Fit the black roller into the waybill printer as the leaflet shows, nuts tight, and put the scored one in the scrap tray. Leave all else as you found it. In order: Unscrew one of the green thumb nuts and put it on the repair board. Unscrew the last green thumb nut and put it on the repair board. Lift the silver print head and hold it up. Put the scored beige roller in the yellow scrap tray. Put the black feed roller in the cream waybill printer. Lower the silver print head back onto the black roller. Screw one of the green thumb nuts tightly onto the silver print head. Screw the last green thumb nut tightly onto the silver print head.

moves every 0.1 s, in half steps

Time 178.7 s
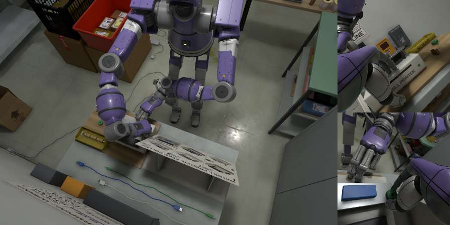C563 R452744345499600500587501550012t514528624i515564625m507544572r490540564e423683399 L448758372464585462559553561060t515490624i524416625m506415626r490460566e548711377

R498500499500596500500i502489497m500500497r500500497e403492568
R498500499500610500500m500500497r500500497
R498500500500610498500m500500497e418478577
R498500500498598499500i501488497m500500497r500501497
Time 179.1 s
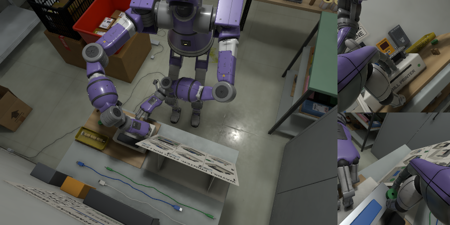C563 R452744345498600501597502477011t514528624i516565625m507544568r490540561e404681414 L448758372464585462559553561060t515490624i524416625m506416625r490460566e548710377

R498500500498590499500e458454547
R498500500500580498500t503510498m500500497r500501497
R498500500500566498500
R498500500500558500500m500500497r500501498e500452502 Lm499501501
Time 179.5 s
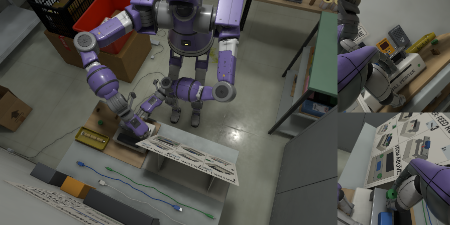C563 R452744345500600501568501426011t515528624i515565625m507544565r490542557e398671420 L448758372464585462559553561059t515490624i524416625m507416625r490460566e548710377

R498500500500556500500e505454497
R499500502500558500500
R500502502500564500500m500501499r500501499
R500502500500568500500e506512490 Lm500501500
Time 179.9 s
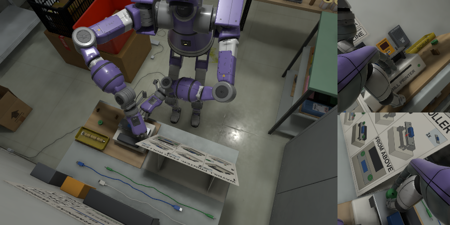C563 R452744345501600501530501405011t515529624i515565626m507544563r490543556e399666419 L448758372464585462559553561060t515490624i524416625m506416625r490460566e548711377

R500500500500576500500
R500500500500594502500e530514462
R498500500500606502500 Lm501501500
R500500500500612502500e563512436
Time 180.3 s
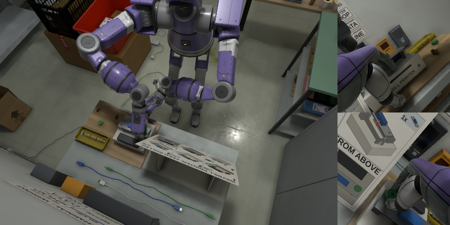C563 R452744345502600500464501407011t515529624i515565626m507545563r490543556e404670412 L448758372464585462559553561060t515490624i524416625m506416625r490460566e548711377

R500500500500610502500
R500500500500612502500e576520439
R500500502502590501500
R502500501503550503500
